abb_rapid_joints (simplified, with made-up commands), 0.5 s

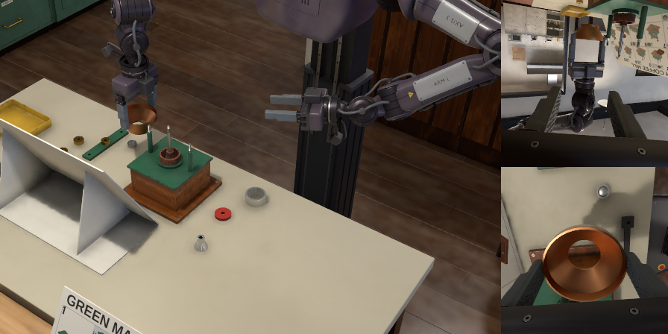R joints 106 42 -125 107 -63 5 56, 449 -202 158, -1 0 -100, -99 -11 1, 89. L joints 50 84 -126 136 31 20 33, 283 81 229, 48 -87 -12, 88 48 0, 53. Torso joints 815. Base. Camera 1402 937 1200, -60 -49 -63, -65 76 3
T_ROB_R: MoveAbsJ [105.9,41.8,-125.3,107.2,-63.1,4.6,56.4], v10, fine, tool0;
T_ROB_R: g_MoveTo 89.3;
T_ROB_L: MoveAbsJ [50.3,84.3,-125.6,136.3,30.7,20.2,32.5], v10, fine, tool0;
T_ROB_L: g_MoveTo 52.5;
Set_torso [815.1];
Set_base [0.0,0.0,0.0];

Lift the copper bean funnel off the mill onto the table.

T_ROB_R: MoveAbsJ [91.7,38.0,-127.0,89.6,-53.8,1.6,45.4], v300, fine, tool0;
T_ROB_R: g_MoveTo 79.9;
T_ROB_L: MoveAbsJ [50.3,84.4,-125.7,136.4,30.7,20.4,32.3], v10, fine, tool0;
Set_base [0.0,0.1,0.0];
